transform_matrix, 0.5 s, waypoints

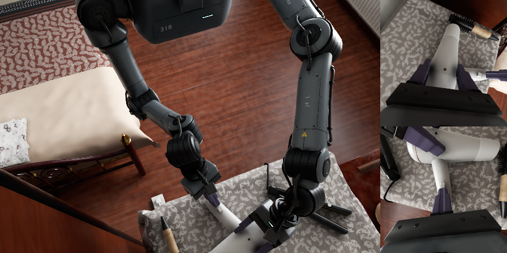R 583 -109 1301, 55 22 -81, 37 -93 0, 0. L 714 -65 1322, 17 -59 -79, -96 -28 0, 64. Base. Camera 725 -226 2148, -41 14 -90, 35 94 -1
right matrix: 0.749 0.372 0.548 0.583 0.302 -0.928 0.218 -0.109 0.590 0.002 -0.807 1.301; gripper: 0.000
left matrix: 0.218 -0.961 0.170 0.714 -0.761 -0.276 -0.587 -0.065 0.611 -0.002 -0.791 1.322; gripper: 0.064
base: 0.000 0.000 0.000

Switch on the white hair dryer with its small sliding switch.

right matrix: 0.749 0.372 0.548 0.596 0.302 -0.928 0.217 -0.104 0.590 0.003 -0.808 1.298
left matrix: 0.219 -0.961 0.169 0.713 -0.760 -0.276 -0.589 -0.066 0.612 0.001 -0.791 1.320; gripper: 0.057
